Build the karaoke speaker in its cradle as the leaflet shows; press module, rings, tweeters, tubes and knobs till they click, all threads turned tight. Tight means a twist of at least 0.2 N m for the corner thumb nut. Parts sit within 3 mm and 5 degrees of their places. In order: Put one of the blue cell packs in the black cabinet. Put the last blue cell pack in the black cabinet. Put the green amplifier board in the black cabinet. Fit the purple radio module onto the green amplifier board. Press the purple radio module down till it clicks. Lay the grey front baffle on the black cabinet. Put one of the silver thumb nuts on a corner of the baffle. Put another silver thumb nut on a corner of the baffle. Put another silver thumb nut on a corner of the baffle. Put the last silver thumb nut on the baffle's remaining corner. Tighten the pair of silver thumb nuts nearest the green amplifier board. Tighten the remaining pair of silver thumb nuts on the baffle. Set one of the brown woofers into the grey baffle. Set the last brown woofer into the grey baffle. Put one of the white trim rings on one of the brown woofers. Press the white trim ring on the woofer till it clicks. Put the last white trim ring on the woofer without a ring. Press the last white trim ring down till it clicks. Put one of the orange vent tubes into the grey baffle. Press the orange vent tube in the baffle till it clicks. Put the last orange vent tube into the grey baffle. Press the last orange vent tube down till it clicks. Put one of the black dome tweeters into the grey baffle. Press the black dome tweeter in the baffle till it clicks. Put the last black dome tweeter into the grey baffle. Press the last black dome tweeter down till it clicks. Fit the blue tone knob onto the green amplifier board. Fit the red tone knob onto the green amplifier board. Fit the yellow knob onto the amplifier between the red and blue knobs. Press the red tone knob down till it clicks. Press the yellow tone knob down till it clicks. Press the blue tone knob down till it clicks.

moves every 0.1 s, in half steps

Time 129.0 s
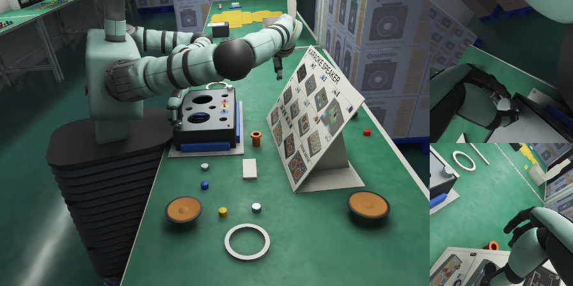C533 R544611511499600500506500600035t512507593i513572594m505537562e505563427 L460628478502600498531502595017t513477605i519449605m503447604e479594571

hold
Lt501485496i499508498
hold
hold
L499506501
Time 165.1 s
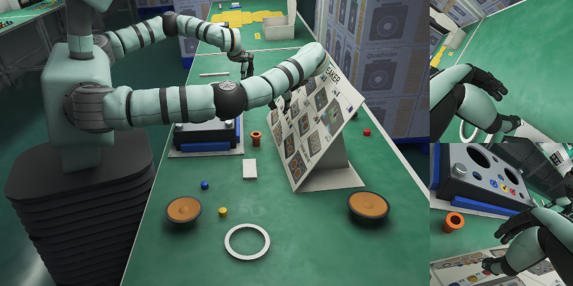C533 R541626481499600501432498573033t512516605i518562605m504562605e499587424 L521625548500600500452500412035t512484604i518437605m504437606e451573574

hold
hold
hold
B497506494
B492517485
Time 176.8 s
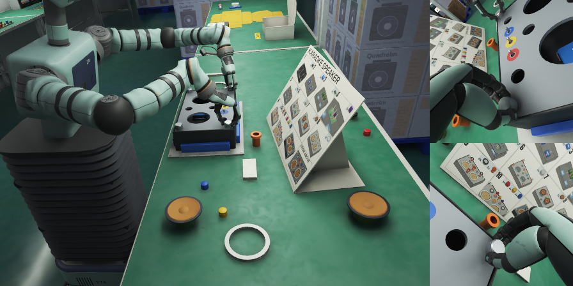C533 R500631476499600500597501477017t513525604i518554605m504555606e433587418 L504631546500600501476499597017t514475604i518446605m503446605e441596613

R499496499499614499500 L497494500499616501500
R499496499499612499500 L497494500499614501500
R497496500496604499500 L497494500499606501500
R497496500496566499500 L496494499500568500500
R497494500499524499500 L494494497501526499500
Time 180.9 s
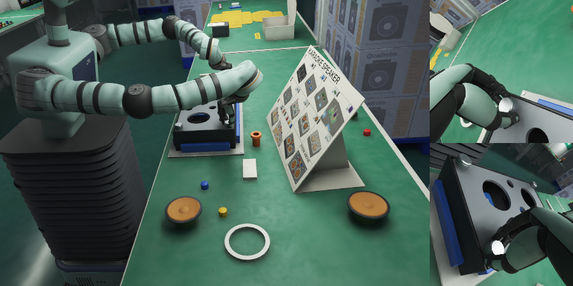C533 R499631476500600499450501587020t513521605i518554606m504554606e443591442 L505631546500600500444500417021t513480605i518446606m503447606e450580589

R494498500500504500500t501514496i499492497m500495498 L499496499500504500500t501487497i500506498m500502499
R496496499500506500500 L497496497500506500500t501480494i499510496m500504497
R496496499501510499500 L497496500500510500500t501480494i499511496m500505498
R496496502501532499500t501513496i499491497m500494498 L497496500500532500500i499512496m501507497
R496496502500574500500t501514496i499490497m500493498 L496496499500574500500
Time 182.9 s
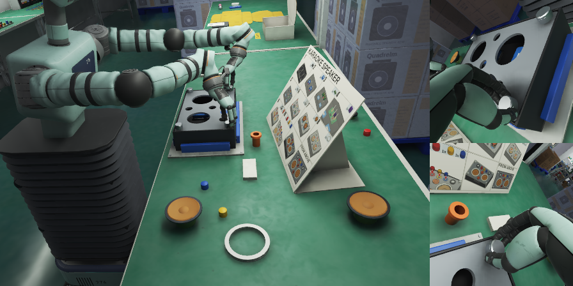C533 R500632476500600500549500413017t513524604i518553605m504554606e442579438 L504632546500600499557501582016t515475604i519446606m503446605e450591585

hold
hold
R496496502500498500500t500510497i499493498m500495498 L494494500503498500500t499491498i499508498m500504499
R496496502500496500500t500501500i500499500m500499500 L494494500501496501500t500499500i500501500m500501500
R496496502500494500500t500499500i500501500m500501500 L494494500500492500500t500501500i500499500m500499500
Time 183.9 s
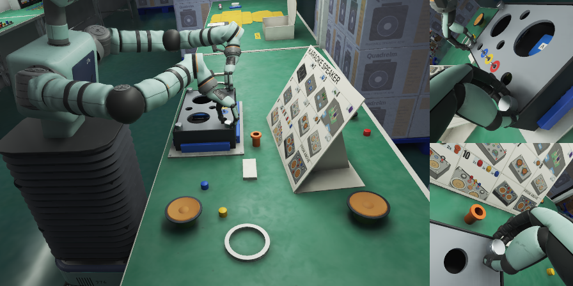C533 R500631477499600500588500452026t514520604i519559606m504559606e437586425 L504631546500600501504499600025t514479604i519441606m503441605e445597604

R497498497500398500500 L496496496497398500500i499497500m500497500
R497498497500398500500m500501500 L497498497499396499500i499499500
R497496497501398501500m500499500 L499498499499398499500
R496498499501398501500 L499498499497400500500
R499498499503398500500i500499500 L499496499497398500500
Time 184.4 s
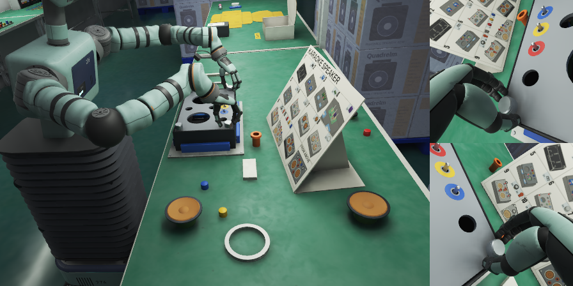C533 R499631476500600498589501546032t513517604i518562605m504562605e428592412 L504631546500600500420500560032t513483605i518438605m503438605e439593617

R499498499501398501500 L500496500500398500500
R499498499501398501500 L501496499500398500500
R499498499501398501500 L501496499500398500500
R499496499500398500500 L500496500500396500500
R497496500501398499500 L499496501503396500500
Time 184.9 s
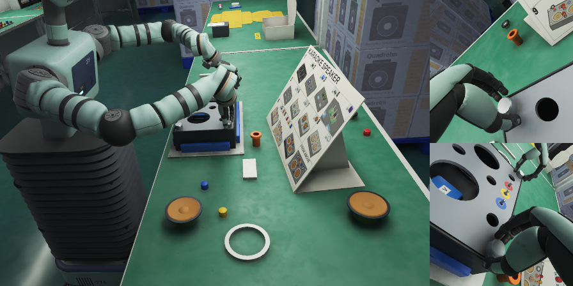C533 R499632476499600499511501599031t513517604i518561605m504562605e434596422 L505631545500600499406499467032t513483605i518438605m503438605e446587604

R496496502500398500500 L499496501503398500500
R496494502499406499500 L499496501503406500500
R496494502499442499500 L497494503501442501500
R494496500497480500500 L496494502500480500500
hold
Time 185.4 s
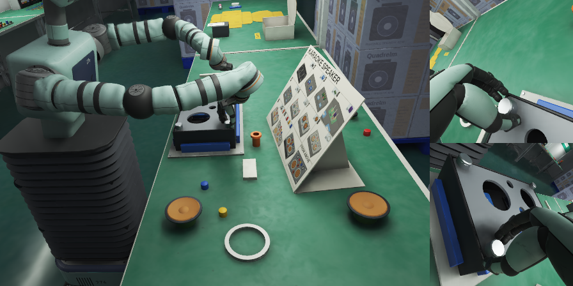C533 R499632476500600501449499586031t513517604i518561605m504562605e443591443 L505631546500600500445500416032t513483605i518438605m503439605e450580589

hold
R494496500499500499500
hold
Rt500505500i500496500m500495500 Lt499494500i500505500m500505500
R496498502 L497496500
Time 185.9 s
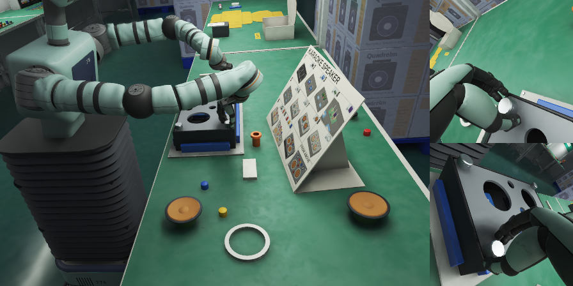C533 R499631476500600500449500586029t513518604i518560605m504560605e443591443 L505631546500600500445500416030t513482605i518439605m503440605e450580589

R496498502500502500500i500496500m500495500 L497496500501502501500i500505500m500505500
Rt500504500i500496500m500495500 Lt500495500i500505500m500505500
R494496500499502499500t500499500i500496500m500495500 L497496500t500501500i500505500m500505500
Ri500496500m500495500 Lt500501500i500505500m500501500
R494496500500502500500t500502500i500501500m500499500 L497496500500502500500t500495499i500501500m500502499
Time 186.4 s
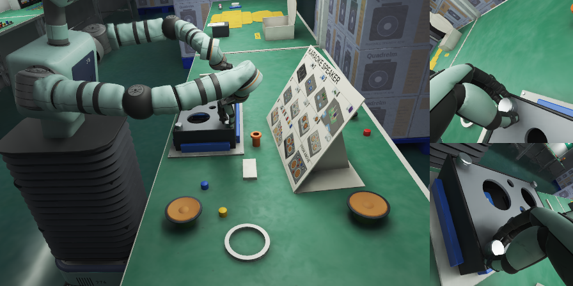C533 R499631476500600499450501587021t513520605i518555605m504554606e443591442 L505631546500600501444500417021t513479605i518446606m503445606e450580588

R496496499500504500500t500510498i500497499m500498499 L496496499500504500500t501487497i499505498m500504498
R496496499500506500500t501517495i500492497m500496497 L496496499499506499500t502481495i499509497m500506498
R494496500500510500500t502519494i499489497m500493497 L497496500499510499500t501485496i499508497m500505498
R494496503500536500500i499489497m500492497 L497496500500536500500t501487496
R494496503500578500500t501512497i499493498m500494498 L494498500499578501500t500487496
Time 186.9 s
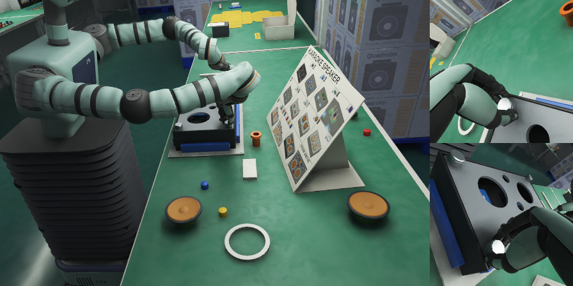C533 R499632476500600499463501593017t513524604i517553605m504554605e441593436 L505631545500600500433500426017t513476605i517447605m503446605e450582592

R496496502501606499500 L494496500499606501500
R496496502500614497500t501514496i500493498 L494496500500614500500t500486496i500509498m501506498e468538585
R497496500501616499500t501516495i500492497m500494498e455506428 L496498502499616499500t500485495i500510497
R497496500501616499500t502517494i500491497m500493497 L496496502497616500500t500483494i500511496m501507497
R496496502501616499500t502518494i500490497m500492497 L496496502497616500500t500482494i499511496
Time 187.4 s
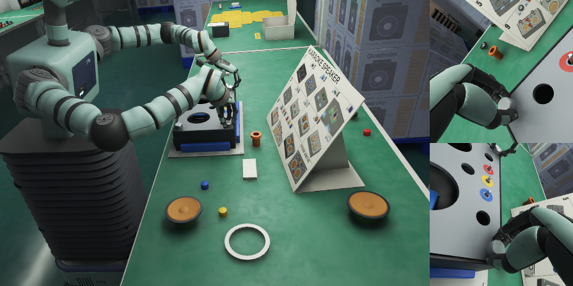C533 R499632476499600498564502577017t512524604i518553605m503554605e429595413 L504631545499600501403499523017t513475604i518446605m503445605e441591614

R497496503501614499500 L497496503497616500500i499511496
R499496501501614499500t503517495 L497496503497614500500
R499496501501616499500 L497496503497614500500
R499496501499618499500 L499496501499616501500
R500496500497618500500 L499496501499616501500
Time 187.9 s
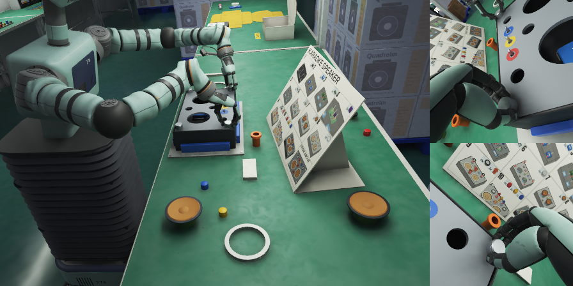C533 R499632477500600501598500478016t511526604i519554605m503555605e434588419 L504632546500600501476499597017t514476604i518446605m503446605e442597610

R500496500497614500500t504515495i498488496m501490496 L499496501499614501500
R499496499497612500500 L499494501499612501500
R499496499497590500500 L497494500500590500500t498483494
R497494500497546500500 L496494499500546500500
hold
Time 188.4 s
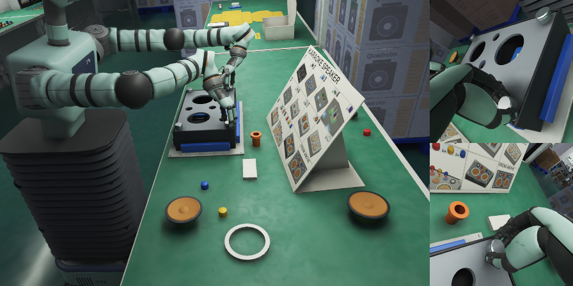C533 R500632476500600500550500413017t513525604i518554605m503554605e442580438 L504632546500600499556500583017t514475604i518445605m503445605e451591585

Rm501492497
hold
Rt501509497i499493498m500496498 Lt498491497i500507498m500504499
R496494502500496500500t500501500i500499500m500499500 L496494499500498500500t500499500i500501500m500501500
R496496502500494500500t500499500i500501500m500501500 L496494499500494500500t500501500i500499500m500499500
R497496500497492500500t500498500i500501500m500501500 L493496499501492501500t500501500i499499500m500498500
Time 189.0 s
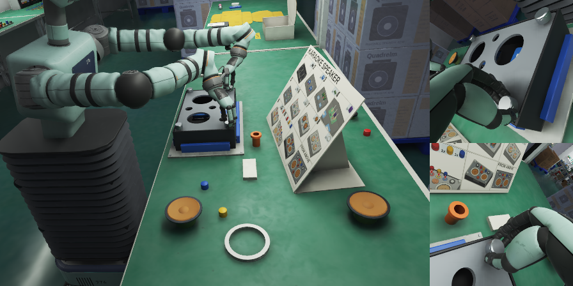C533 R500632476500600500550500413019t513524604i518556606m503555606e442580438 L504632546500600499557501582019t515476605i518444605m503445605e451591585

R499496501499474501500t500498500i500501500m500502500 L494496497501472501500t499502500i499498500m500498500e494522524
R496496502500436500500t500497500i500502500 L496496499501434499500t500502500i500497500m500497500
R494496500500408500500t500495500i500505499m500506499 L496496499501408499500t499506500i500495500m500496500
R496496499500400500500i500506499m501506499 L494496500500400500500t499505500m500496500
R497496497500398500500i500504500m501504500 L496496499497398500500i500498500
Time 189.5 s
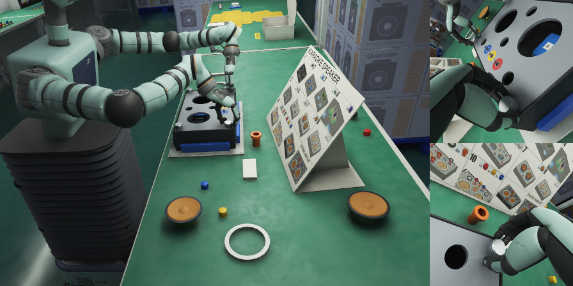C533 R500632477500600500591500459030t513519604i518561605m503561605e436588423 L504631546500600502496498600030t514482605i518439605m503440605e444599605

R497496497500398500500i500501500m500501500 L497498497497398500500t499501500
R499498499500398500500 L497498497500398500500
R499498499500398500500m500499500 L497498497500400500500
R497498497501398501500 L499498499499400499500
R497498497501398501500 L499496499499398499500
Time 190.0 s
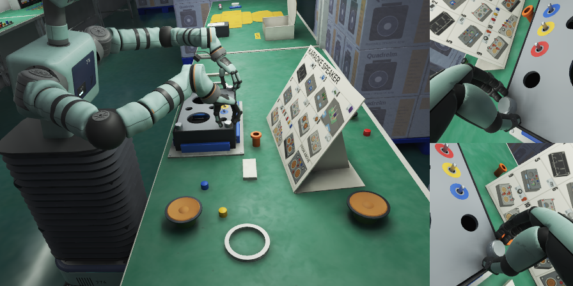C533 R499632476500600498585501553032t513517604i518562605m503562605e428594412 L504632546499600501415499553032t513483605i518439605m503438605e439595616

R499496499501398501500 L501496499500396500500
R499496499501398501500 L503498500500396500500
R499496499501398501500 L500498500500398500500
R497498500500398500500 L499496501501398499500
R497496500501398499500 L499496501503398500500
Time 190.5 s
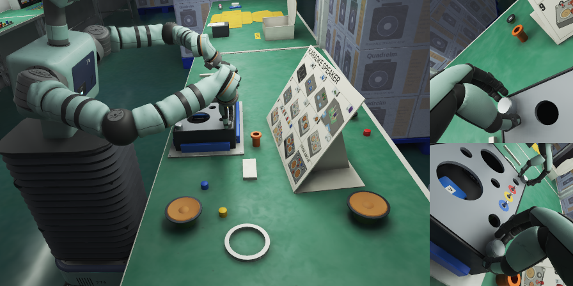C533 R499632476500600499504501600032t513517604i518562605m503562605e435597424 L505632545500600499409500460032t513483605i518439605m503439605e446589603

R497496500500398500500 L499496501501398501500e528454408
R496496502499418499500 L499496501501416501500
R494496503497458497500 L497494503501456499500
R493496502496488499500
R494494500
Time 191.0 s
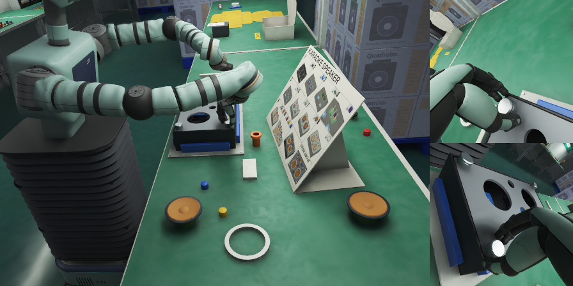C533 R499632476501600500449500586032t513517604i518562605m503562605e443591442 L505631546500600500446500416032t513483605i518439605m503438605e450581589

hold
hold
Rt500504500i500496500m500495500 L497498500t500494500i500505500m500505500
R496498502500502503500 L497498500500502503500
Rt500504500m500495500 Lt499495500i500505500m500505500
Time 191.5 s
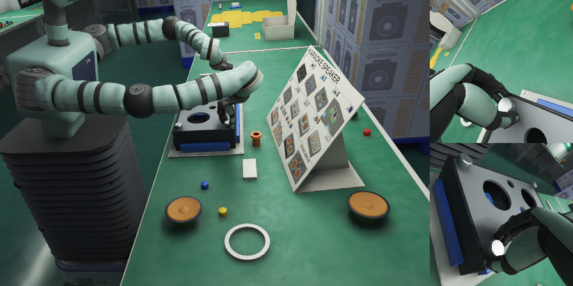C533 R500632476499600500449500586025t513521604i518559605m503557605e443591444 L505631546499600500445500417023t513478605i518443605m503443605e451581588

R494496500500502500500t499504500i500497500m500495500 L497496500500502500500t499495500i500505500m500505500
Ri500497500m500495500e500508506 Lt499500500i500505500m500505500
R494496500500502500500t500498500i500497500m500495500 L496496502500502500500i500506500m500501500
R494498500500504500500t500498500i500497501m500501500 L497496500500504500500t501492498i500504499m501502499
R494496500i500497501m500501500 L496498499500504500500t501484495i499507497m501504498
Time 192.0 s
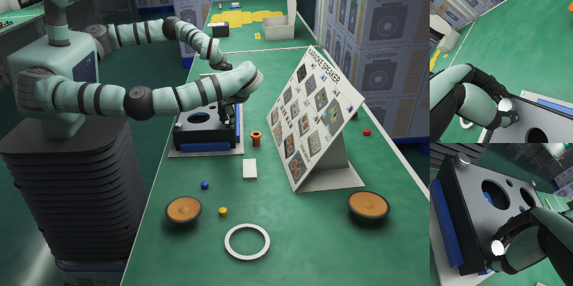C533 R499632476499600500451500587022t513520605i518555606m503554606e443592443 L505631546499600500443500418019t513477605i518447606m504445606e451581589

R496496499500508500500i500495500 L496498499500508500500t502481494i499509496m500505497
R496496499500520500500t500501500i500497500m500499500 L497496500500518500500t501486496i499508497m500505498
R494498500499556499500t500507499i499495498m500497499 L497496500497556500500
R494498500499596499500t501514497i499491497m500494498 L496496499497596500500
R497496500500614497500t502520494i499487495m500493497 L494496500499612499500t500486496
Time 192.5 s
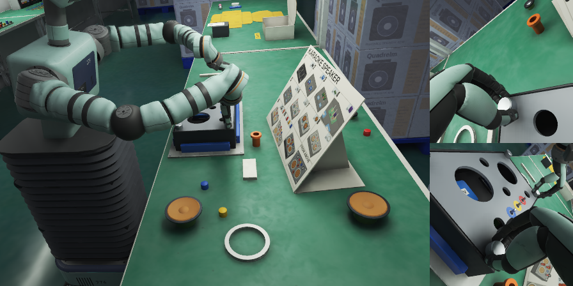C533 R499632476499600498503502600018t512523604i518552605m503554605e437598428 L505632545499600500409499458017t514476604i517446605m503446605e448587599

R497496500501616499500t503518494 L494496500499614499500t500484495i500510497m500505498
R497496500501616499500 L496496502497616500500t500482494i500511496m500506498
R499496501501616499500 L496496502499616501500t500481494i500512496
R499496501501614499500e491484483 L496496502499616499500
R497496500501614499500 L497496503497616500500t500482494
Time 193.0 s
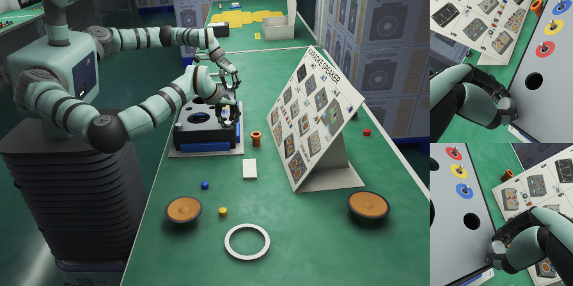C533 R499632477498600499590502544016t512524604i519552605m503554605e428596413 L504632545499600501422498562017t514475604i518446605m503446605e439595616

R497496500500616497500 L499496504497616500500
R499496501499618499500 L500496503497614500500
R499496501499618499500 L499496501497614500500
R497496500499616499500 L499496501499616501500
R497496500499612499500e544454588 L497496500499614501500
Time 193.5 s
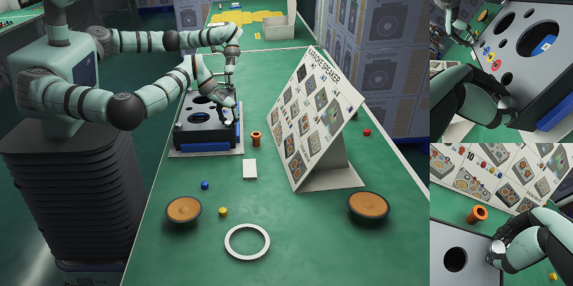C533 R500632477499600501579501439016t512525604i519552605m503555605e437589426 L504632546499600500519500598016t515475604i518446605m503446605e445598602

R497496497497606500500 L497496500499608501500t497483494
R496496499497570500500 L496494499500570500500
hold
R494496500500506500500 L493494499500504500500
hold
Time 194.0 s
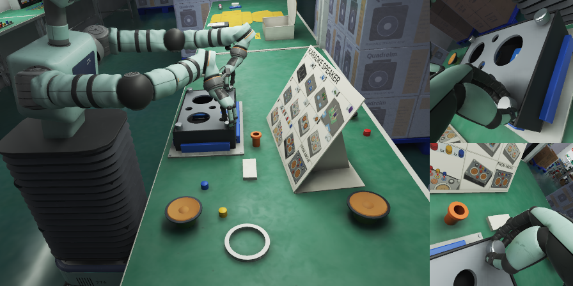C533 R500632476500600500548500412016t512524604i519552605m503554605e442581438 L504632546499600499557501582016t515474604i518445605m503445605e451592584

hold
R494496500500498500500t502512497i498491497 L496496499501498499500t497487496i499511497m501506498
R494496500500496500500t501505499i499496499m500497499 L496496499501496499500t499495499i500504499m500502499
R494496500499494501500t500499500i501500500m500501500 L494494500500494500500t500501500i500499500m500499500
R496496502500484503500i501501500 L494496500500484500500t500501500
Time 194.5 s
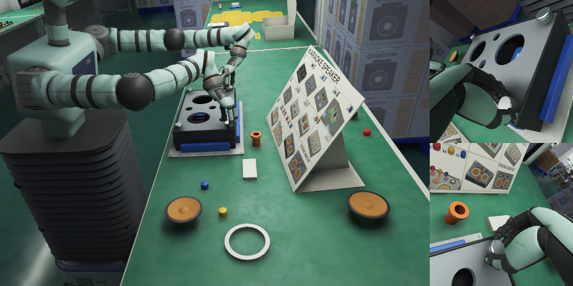C533 R500632476500600499552499415019t513523604i519554605m503555605e442582438 L504632546500600500554500584020t515476605i518444606m503444606e450592585

R496496502501450501500t499499500i500501500m500502500 L496496499500446500500t500501500i500499500m500498500
R496498502501416501500t500498500i500502500m500502500 L496496499501406501500t500502500i500498500m500498500
R494498500500402500500t500495500i500505500m500506500 L494496497500388500500t500504500i500495500m500495500
R494498500501398499500t500495500i499507500 L496496499499386499500t499506500i500495500
R496498499501398499500i498506499 L497498497499386499500t498504500
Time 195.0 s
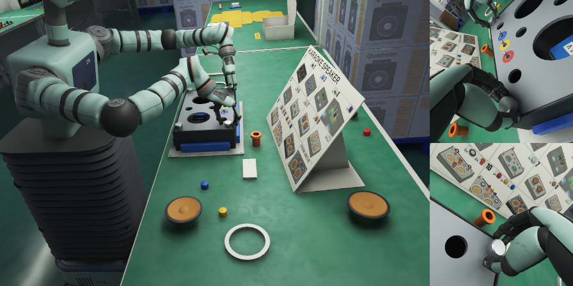C533 R499632477499600499598501480030t513518604i519561606m503561605e435591421 L504631546499600501465498594030t514482605i518439606m503439605e442598610

R497498497500398500500m501501500 L497498497500386500500i500499500
R499498499501398501500i499500500 L497498497500386500500
R499498499501398501500 L500498497499386499500m501499500
R499498499503396500500 L501498499499384499500
R499498499503398500500 L503498500500384500500i499499500
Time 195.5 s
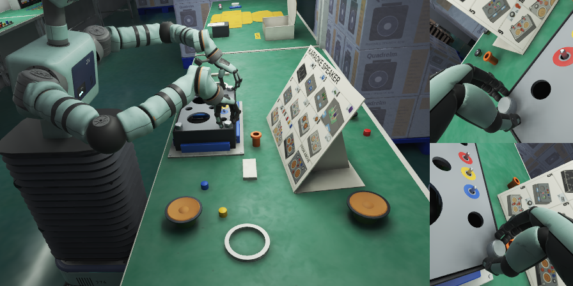C533 R499632476499600499572501570032t513517604i517562605m504562605e428596413 L504632545499600500401499512031t513483605i518439605m504438605e441591614

R500496497503398500500 L503498500500384500500
R499498499500398500500 L500498500501384499500
R497498500500398500500 L499498501503384500500m499500500
R497496500500398500500 L499496501503394500500
R496496502500398500500 L497496503503434500500
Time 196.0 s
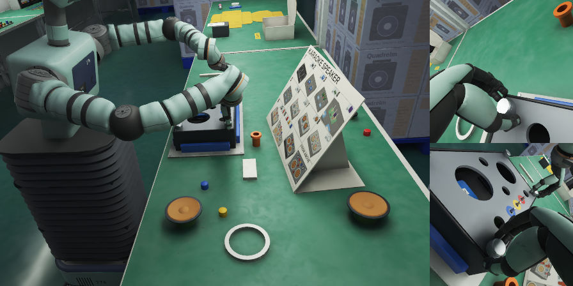C533 R499632475499600500483500598032t513517604i517562605m504562605e437597427 L505632545500600500437500422032t513483605i518437606m503439605e450582592

R496494504500404500500 L496494502501476501500i500502500m500499501
R496494504499440499500 L494496503
R494494503
R493496499
hold
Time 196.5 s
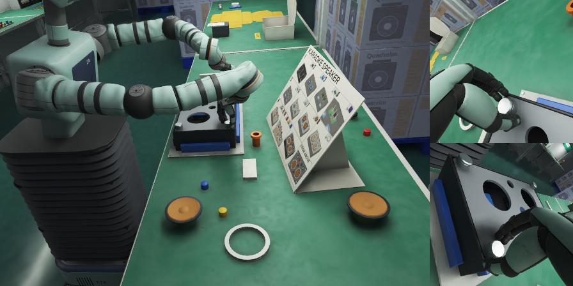C533 R499632476500600500449500586032t513516604i517562605m504562605e443592443 L505631546499600500441500419032t513483605i518439606m503438606e450581590

hold
Rt500502500i500497500m500497500 Lt500497500i500504500m500501500
Rt500504500i500495500m500495500 L496496502499502499500t500495500i500506500
R496496502499502499500t500504500i500495500m500495500 Lt500495500i500507500
Rt500504500i500495500m500495500 L496498502500502500500t500495500i500507500
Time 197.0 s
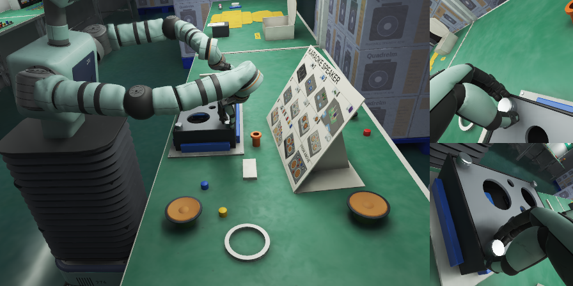C533 R500632476500600499450501586024t513520604i517557605m504557605e443592443 L505631546500600500440500420025t513478605i518445606m503437606e450581590

R494496500500502500500t500503500i500495500m500495500 L496498502500502500500t500495500i500507500
Rt500503500i500499500m500494500 L497498500500502500500t500497499i500504499m500503499
R496496499500502500500t500499500i500499499m500499499 L497498500500502500500t500491497i499508497m500505498
R496496499500504500500t500506498i500494498m500498498 L497498500500504500500t501484494i499512495m500506498
R496496499501508499500t501512497i500490498m500496498 L497498500500508500500t501485495
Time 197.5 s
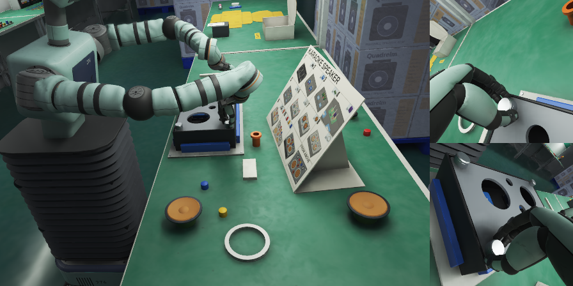C533 R500632476500600499452500588019t513523604i518555605m503554605e443592442 L505632546500600500438500422018t514476604i517447605m503443604e450581591

R494496500501520499500t501514496i500489497m500494498 L497496500500518500500t500492498i500508498m501500500
R494496500500558500500t501514496i499488496 L494496500500556500500i500507498
R496496502500596500500t502516495i499488496m500493497 L494498500499592501500t500491497i500508497
R497496500499612499500 L494498500499608501500t499489497i499509497m500501500
R497496500501616499500 L494498503499614499500t499488497i499510497
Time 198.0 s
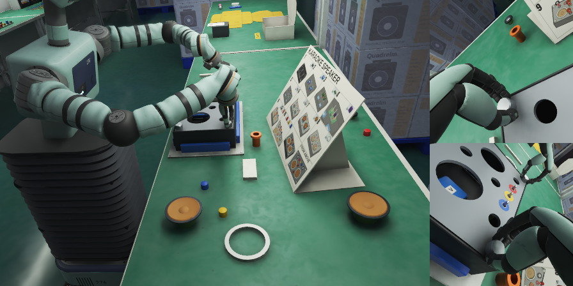C533 R499632476499600498524502597017t513524604i518554605m503554605e434598422 L504632545499600500402499482018t514475604i518447605m504443604e446588605

R497496500501616499500 L494498503499614499500t499486496i499512496m500502499
R497496500501616499500 L497496503499612499500t500485495i499513495m500503499
R497496500501616499500 L499496504499612499500
R499496501501614499500 L499496504499612499500t499484494i499514495m500504499
R499496501500616497500 L499496504497612500500t499484495
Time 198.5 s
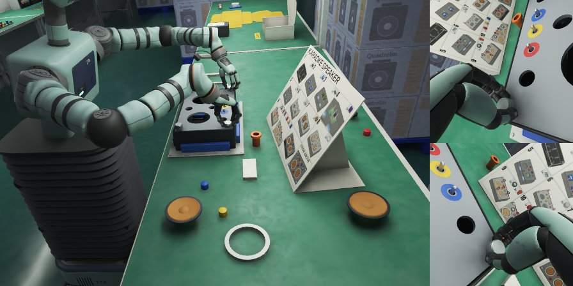C533 R499632477499600499597501523017t513524603i518554605m503554605e429593413 L503632546500600501437499578016t514474604i517447605m504443604e439595617

R499496501500618497500 L500496506497612500500
R500496500500616497500 L499496504499612499500
R499496499499616499500 L500496503500612500500
R499496499497616500500 L501494501500614500500t497485495
R497496497499608499500 L500494500500606500500
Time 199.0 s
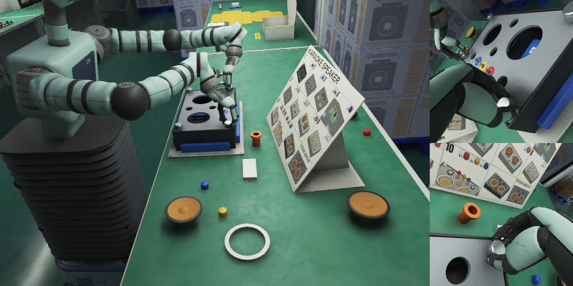C533 R500632477500600500565500424017t510524603i519553605m503555605e440585431 L504632547500600500537500593015t519472604i517446605m504444604e447596598

R496496499499568499500 L497494497500566500500t492487495i500516495m500504499
Rt507515496m501491497 L494494497500524500500
R494494500500506500500
R494494500500502500500 L496494499t490487495
hold
hold
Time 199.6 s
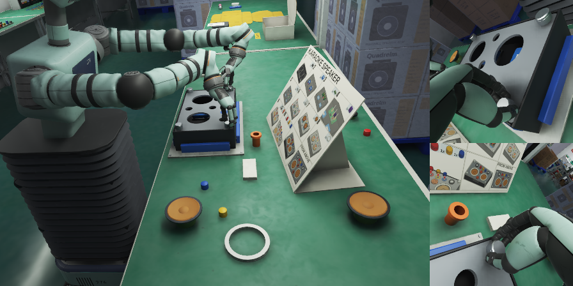C533 R500632476500600499548499412016t512525604i519552605m503555605e442581438 L504632547500600499555501584014t518472604i518447606m503444604e450592587

R494496500500498500500t503511497i498492497m500493497 L497494497501498499500t494491497i500511496m501503499
R494496500500496500500t501504499i499497499m500497499 L497494497501496499500t497497499i500504499m500501500
R494496500500494500500t500499500i500501500m500501500 L497494497500494500500t500501500i500499500m500499500
R493496499500488500500t500499500i500501500m500501500 L497494497500486500500i499499500m500499500
R493496499501462501500t500498500i500501500m500502500 L497496497500456500500t499501500i499498500m500498500
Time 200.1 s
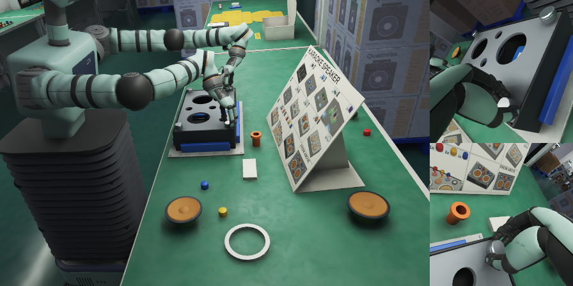C533 R500632476500600499553499415020t512523604i519555605m503557606e442582437 L504632546500600500549500587018t519474604i518445606m503443604e450593590

R494496500501436501500t500498500i500502500m500502500 L497496497500426500500t499502500i499498500m500497500
R496496499500424500500t500494500i500506500m500505500 L499496499500414500500t498506500i500494499m500494500
R496498499500422500500t500495501i499506500 L499496499499418499500t496507500i500493499m500496500
R497498497500424500500 L497496497497450500500t496506500m500499500
R497496497500428500500t500499500 L496496499497484500500t496503500i500498500
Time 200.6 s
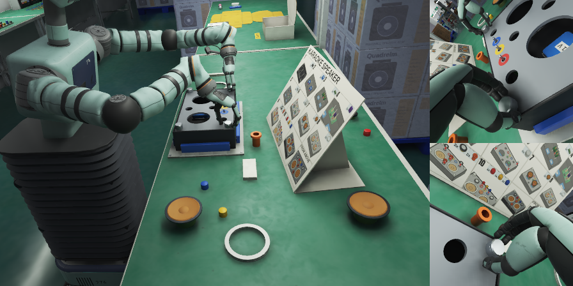C533 R500632476500600499595500468032t512517605i518562606m503562606e435590422 L504631546500600500486500599031t515482604i518437605m503438605e443598609

R499498499501456499500 Li500501500
R499498499501486499500i500499500
hold
hold
L499496499t500498500i500502500m500501500
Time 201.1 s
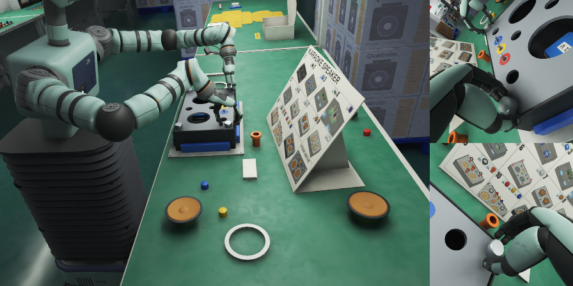C533 R500632476501600499599499487031t512518604i518561605m503562606e432592418 L504632546500600500485500599032t513483604i518438605m503439604e442598609

L500496497t500496500i500504500m500504500
Li500504500m500504500
L499498499500502500500t500497500i500504500m500504500
Lt500497500i500504500m500504500
L497496500500502500500t499502500i500504500m500504501
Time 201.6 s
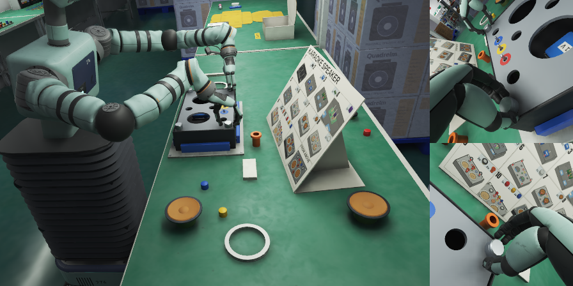C533 R500632476500600499599499487031t512518604i518561605m503562606e432592418 L504632546500600499486501599022t513479604i518444605m503444604e443598608

Li500504500m500504501
L497496500501502499500i500499500m500504500
L499496501501504499500i500501500m500501500
L499498501500508500500t501485497i500510497m500504498
L497498500500518500500t503471490i499519493m501509496
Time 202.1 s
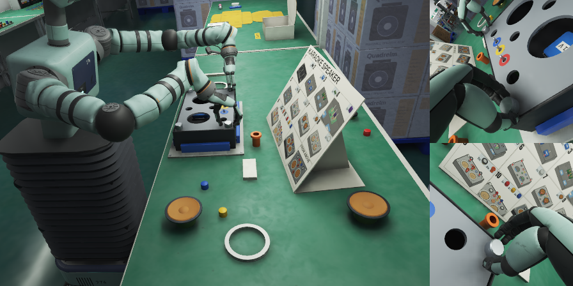C533 R500632476500600499599499487031t512518604i518561605m503562606e432592418 L504632546500600500490500599020t513479604i518446605m503447605e443598607

L496496502500528500500t504468487i499521491m501511495
L497496500500534500500i499521491
L497494500500534500500t503470487i499523490m500511495
L496494499500534500500t502467484i499525488m500512495
L496494499500534500500t501465482i499527487
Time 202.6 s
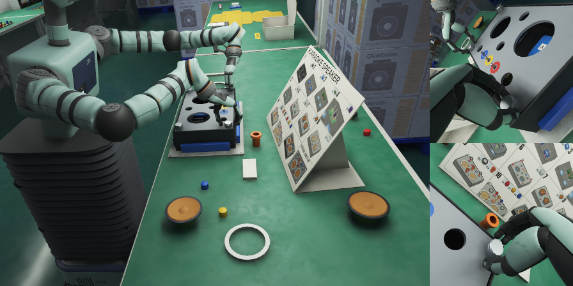C533 R500632476500600499599499487031t512518604i518561605m503562606e432592418 L505632546500600500520501598015t517476604i517446605m503451604e447597599

L496494499501534499500m501510495
L494494500501534499500t498465482
L494494500500534500500
L494494500500530500500
L494494500501518499500t494466482m500508496
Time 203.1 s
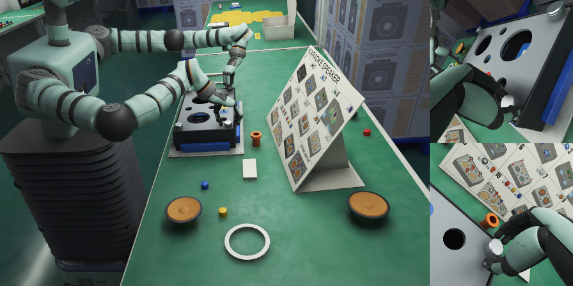C533 R500632476500600499599499487031t512518604i518561605m503562606e432592418 L505632546500600499549501587014t520476604i516446605m504452604e450593588

hold
hold
Lt493466483
hold
Lt492466482
